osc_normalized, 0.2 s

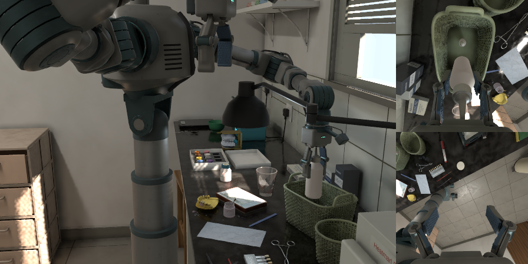R 298 -343 507, 0 0 -100, 0 -100 0, 96. L 448 162 167, 0 0 -100, -70 -71 0, 45. Base. Camera 494 -1002 573, -32 92 -25, 94 33 -1

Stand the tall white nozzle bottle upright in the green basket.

[0.000, 0.000, 0.000, 0.000, 0.000, 0.000, -1.00, -0.004, -0.002, -0.229, 0.000, 0.000, 0.000, 0.14, 0.000, 0.000, 0.000]
